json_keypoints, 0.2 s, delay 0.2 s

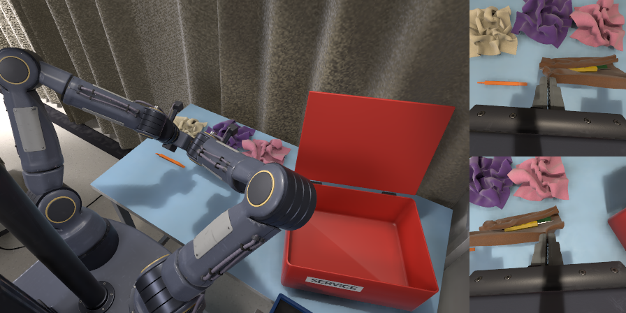R 469 -100 164, 58 -2 -81, -2 -100 1, 2. L 469 81 165, 57 -1 -82, -1 -100 0, 2. Base. Camera -66 -451 868, 59 38 -72, 54 -84 0
{"right": {"points": [399.7, -98.4, 261.8, 469.5, -89.4, 164.0, 469.1, -111.2, 164.1]}, "left": {"points": [400.4, 82.2, 263.1, 469.2, 70.4, 164.8, 469.5, 92.3, 164.9]}, "base": [0.0, 0.0, 0.000]}

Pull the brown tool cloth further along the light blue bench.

{"right": {"points": [398.9, -99.2, 277.3, 474.5, -90.8, 183.9, 474.2, -110.8, 184.0]}, "left": {"points": [398.9, 82.7, 279.2, 474.4, 71.3, 186.0, 474.7, 91.3, 186.0]}, "base": [0.1, 0.0, 0.000]}
